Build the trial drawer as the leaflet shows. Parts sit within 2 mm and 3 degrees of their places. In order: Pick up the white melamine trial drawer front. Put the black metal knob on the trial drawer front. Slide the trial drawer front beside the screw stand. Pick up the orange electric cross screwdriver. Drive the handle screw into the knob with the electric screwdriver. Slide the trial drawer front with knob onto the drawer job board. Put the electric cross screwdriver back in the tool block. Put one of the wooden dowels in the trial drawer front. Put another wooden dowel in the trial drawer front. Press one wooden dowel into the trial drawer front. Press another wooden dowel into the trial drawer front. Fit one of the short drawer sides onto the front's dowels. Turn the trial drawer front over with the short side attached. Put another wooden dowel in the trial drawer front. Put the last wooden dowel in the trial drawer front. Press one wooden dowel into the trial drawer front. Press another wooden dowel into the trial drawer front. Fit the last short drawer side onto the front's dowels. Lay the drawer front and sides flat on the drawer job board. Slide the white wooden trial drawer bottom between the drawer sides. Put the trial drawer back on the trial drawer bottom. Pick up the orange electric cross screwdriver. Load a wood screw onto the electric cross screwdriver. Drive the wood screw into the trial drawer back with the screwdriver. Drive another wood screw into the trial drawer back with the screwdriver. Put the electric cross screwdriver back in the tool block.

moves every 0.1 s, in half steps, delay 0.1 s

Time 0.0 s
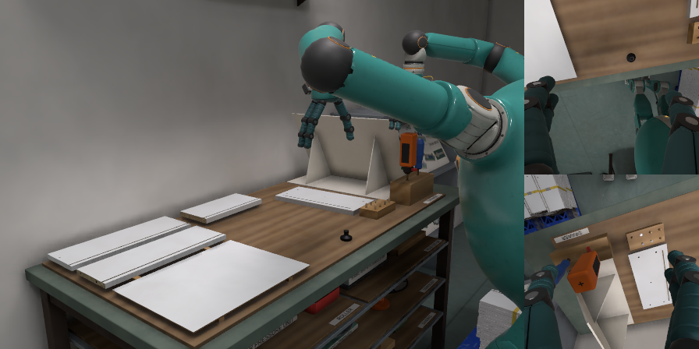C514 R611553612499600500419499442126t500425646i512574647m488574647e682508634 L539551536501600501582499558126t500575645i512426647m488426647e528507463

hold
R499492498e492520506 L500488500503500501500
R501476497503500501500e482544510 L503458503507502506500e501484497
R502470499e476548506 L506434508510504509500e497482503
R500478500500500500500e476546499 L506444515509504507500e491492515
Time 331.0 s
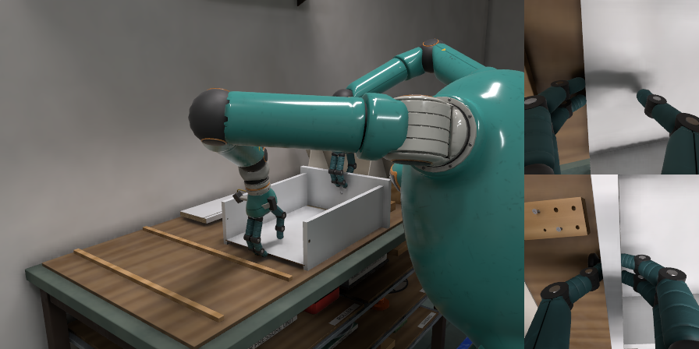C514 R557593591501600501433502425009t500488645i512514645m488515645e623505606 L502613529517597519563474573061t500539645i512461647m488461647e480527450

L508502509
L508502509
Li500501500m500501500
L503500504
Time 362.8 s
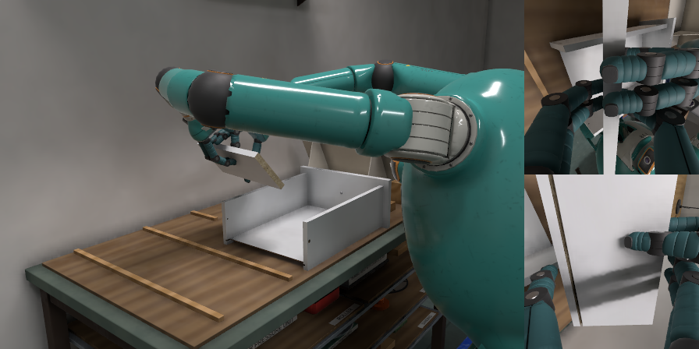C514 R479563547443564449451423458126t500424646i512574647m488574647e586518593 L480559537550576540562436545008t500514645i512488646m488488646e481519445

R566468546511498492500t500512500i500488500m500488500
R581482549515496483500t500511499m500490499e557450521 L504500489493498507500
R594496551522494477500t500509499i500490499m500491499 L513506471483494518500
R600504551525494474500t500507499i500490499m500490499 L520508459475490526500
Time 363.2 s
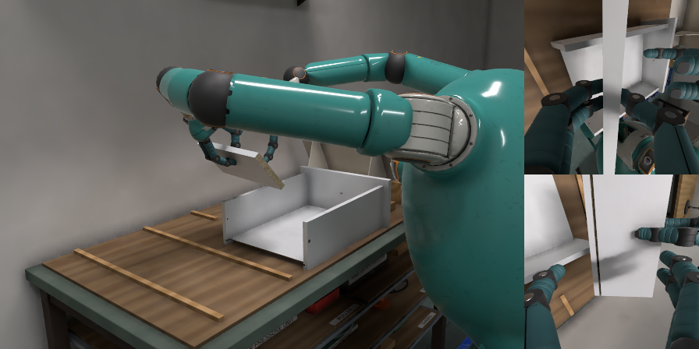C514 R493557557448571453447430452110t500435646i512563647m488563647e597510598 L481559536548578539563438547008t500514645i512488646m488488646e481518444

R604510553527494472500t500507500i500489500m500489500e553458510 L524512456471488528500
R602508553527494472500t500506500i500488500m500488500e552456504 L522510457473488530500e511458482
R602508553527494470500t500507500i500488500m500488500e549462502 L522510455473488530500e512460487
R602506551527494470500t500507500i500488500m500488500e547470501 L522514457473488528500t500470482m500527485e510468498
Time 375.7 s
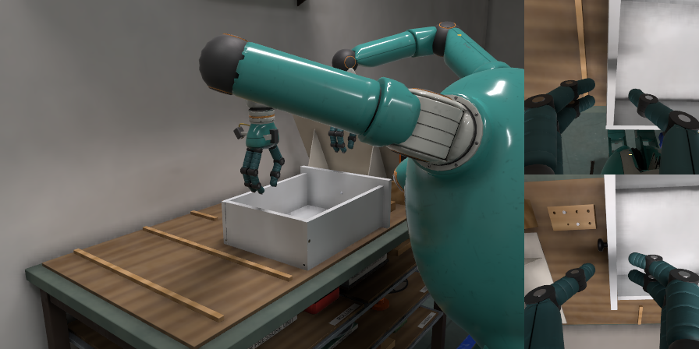C514 R558565588501600500436501423039t500471645i512528647m488528647e630493600 L501574521503600504566495575040t500529645i512473646m488472646e487505446

B447506500
B442506500
B440506500
B443506500
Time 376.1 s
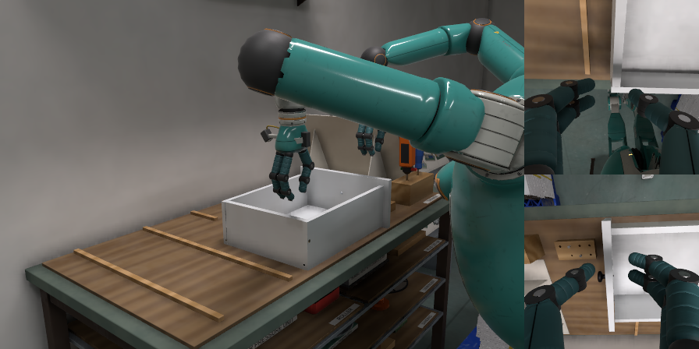C514 R575564570501600501436501423039t500471645i512528647m488528647e646493584 L518574503503600504566495575040t500529645i512473646m488472646e502505430

B449506500
B459505500
B471503500
B485501500
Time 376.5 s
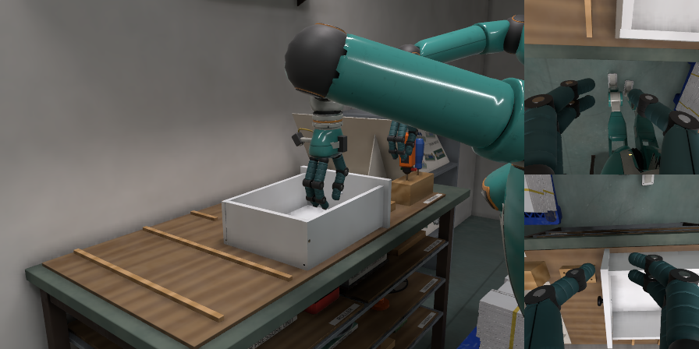C514 R590564554501600501436501423039t500471645i512528647m488528647e661493567 L533573486503600505566495575040t500529645i512473646m488472646e518505413

hold
hold
hold
hold
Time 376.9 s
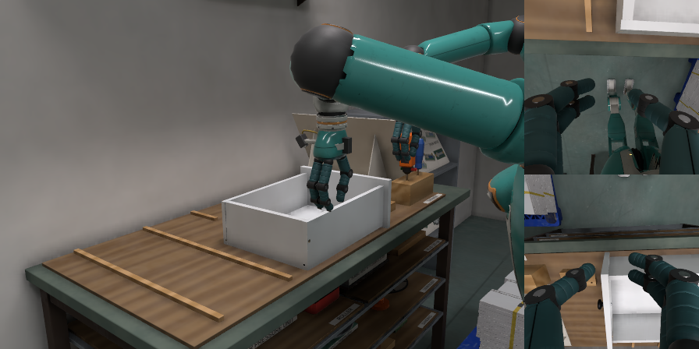C514 R591565554501600501436501423039t500471645i512528647m488528647e664493565 L534574486503600504566495575040t500529645i512473646m488472646e520505410

hold
hold
hold
hold
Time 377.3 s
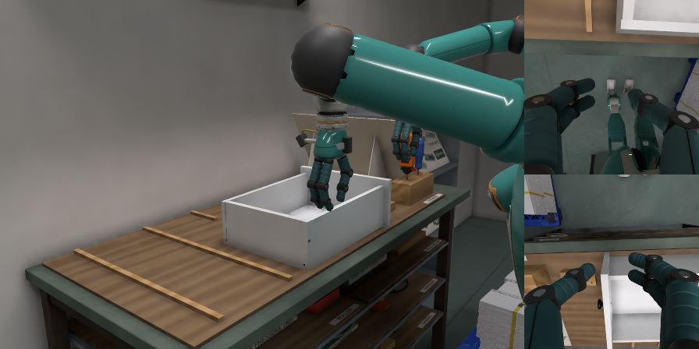C514 R591565553501600501436501423039t500471645i512528647m488528647e664493565 L534574486503600504566495575040t500529645i512473646m488472646e520505410

hold
hold
E493497
E470488
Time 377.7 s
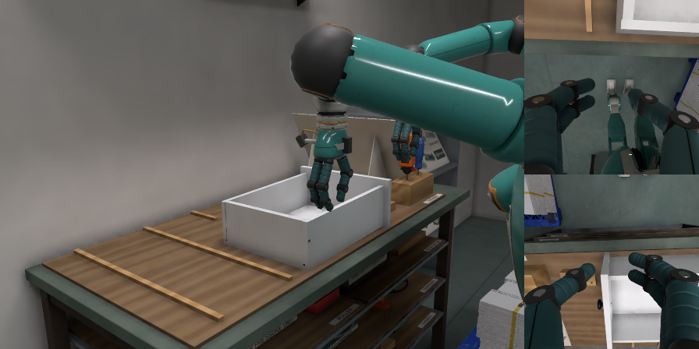C514 R591565553501600501436501423039t500471645i512528647m488528647e664493565 L534574486503600504566495575040t500529645i512473646m488472646e520505410

E438474
E405460
E379448
E366443
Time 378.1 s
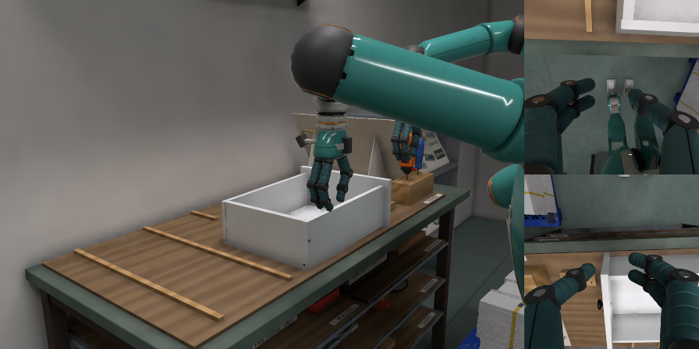C514 R591565553501600501436501423039t500471645i512528647m488528647e664493564 L534574486503600504566495575040t500529645i512473646m488472646e520505410

E368443
E384450
E413463
E449478
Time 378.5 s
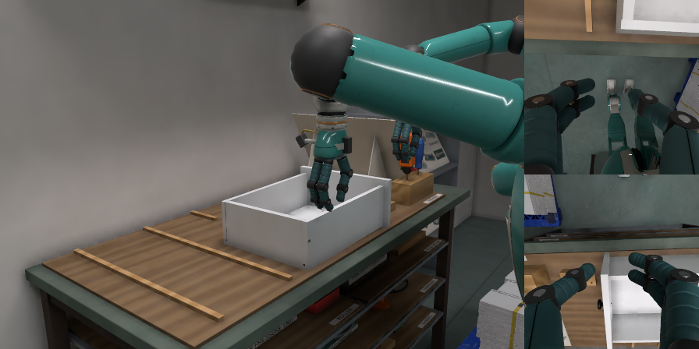C514 R591565553501600501436501423039t500471645i512528647m488528647e664493564 L534574486503600504566495575040t500529645i512473646m488472646e520505410

hold
hold
hold
hold
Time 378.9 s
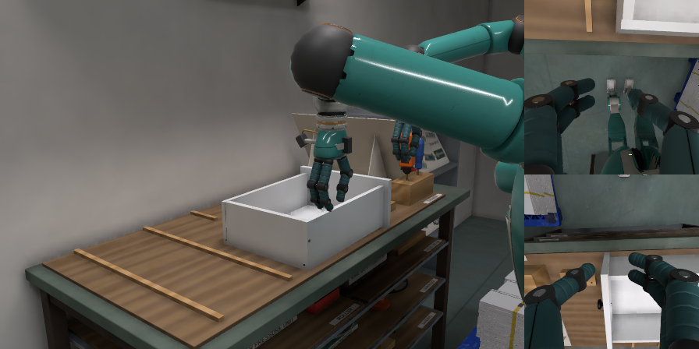C514 R591565553501600501436501423039t500471645i512528647m488528647e664493564 L534574486503600504566495575040t500529645i512473646m488472646e520505410

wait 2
R511500515492522515500t500495500i500505500m500505500
R524500530482544531500t500487500i500513500m500513500
R530500536479550536500i500512500m500512500
R529500534479550534500
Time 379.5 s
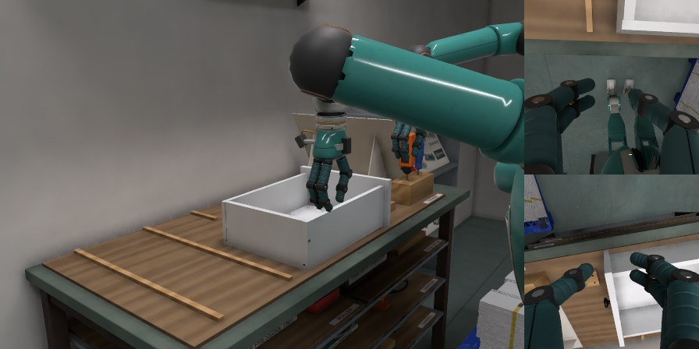C514 R593565556489599495425489435047t500467646i512532647m488532647e674496566 L534574486503600504566495575040t500529645i512473646m488472646e520505410

R527500533479552534500
R527500533479552534500
R527500533477550534500
R527500533476550533500
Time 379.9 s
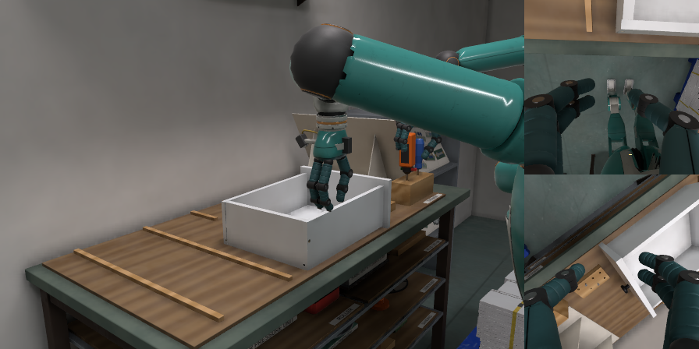C514 R599564564461591490413459471064t500459645i512540647m488540647e696503566 L534574486503600504566495575040t500529645i512473646m488472646e520505410

R527502531476550533500
R527502531474548531500
R527500533472548530500
R527500535472550532500
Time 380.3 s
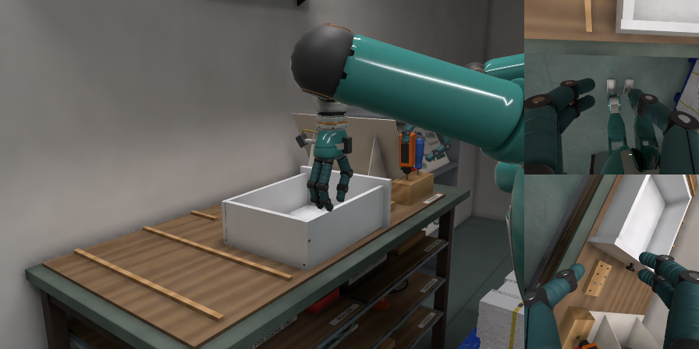C514 R604564571436577493423437513064t500459645i512540647m488540647e714509559 L534574486503600504566495575040t500529645i512473646m488472646e520505410

R529502534472550532500
R528502536472548532500e550522465
R528500536472546532500
R528502538471546534500
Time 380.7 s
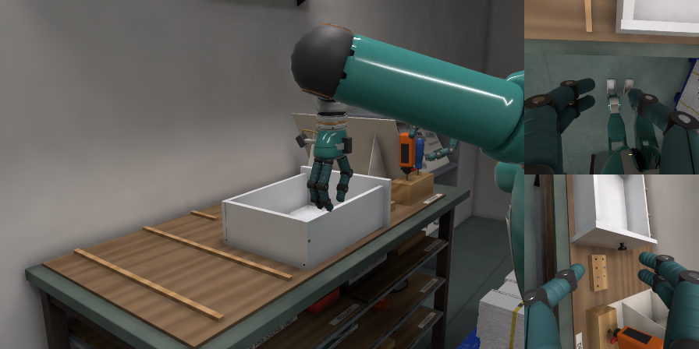C514 R610564579419558506453429552064t500459645i512540647m488540647e726513552 L534574486503600504566495575040t500529645i512473646m488472646e520505410

R529504540469546534500
R531506540469546534500
R531508542469544536500
R530514544468544538500
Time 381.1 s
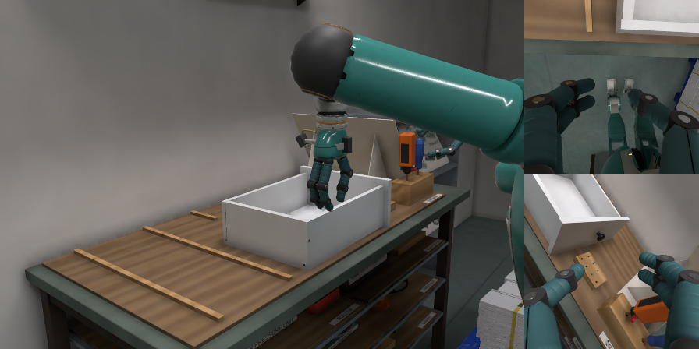C514 R616564589411540524494438578065t500459645i512540647m488540647e733516546 L534574486503600504566495575040t500529645i512473646m488472646e520505410

R529520544470542538500e512530495
R530528546471542536500e496510507
R531534553470540538500e475488527
R529538552474536539500
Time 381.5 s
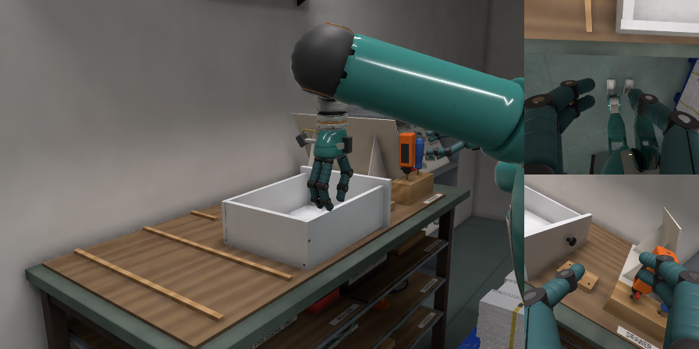C514 R623568599414522546536462585065t500459645i512540647m488540647e735522545 L534573486503600504566495575040t500529645i512473646m488472646e520505410

R517522531485522527500
R506508510
hold
hold
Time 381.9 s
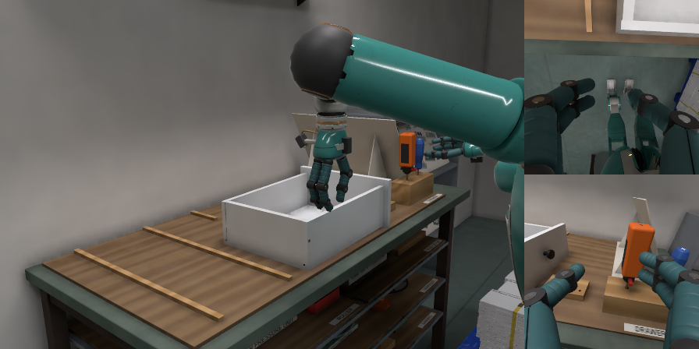C514 R627573607419513558555482581065t500459645i512540647m488540647e728517551 L534574486503600504566495575040t500529645i512473646m488472646e520505410

R517522531493512521500
R533542559486522542500
R524536545488514534500
R508514516497506514500
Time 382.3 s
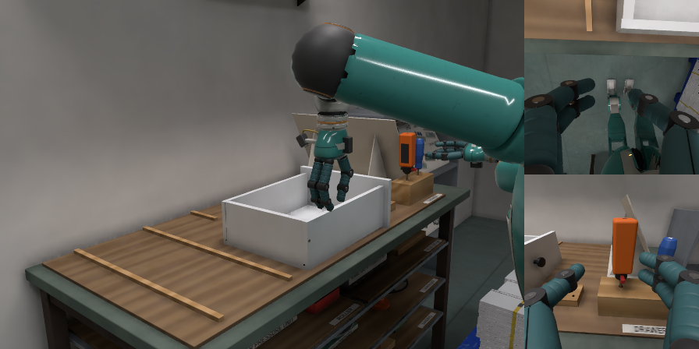C514 R631577613423504563563495577065t500459645i512540647m488540647e718514559 L534574486503600504566495575040t500529645i512473646m488472646e520505410

hold
hold
R481504518500496498500e490506508
R462508538503490495500e477512517
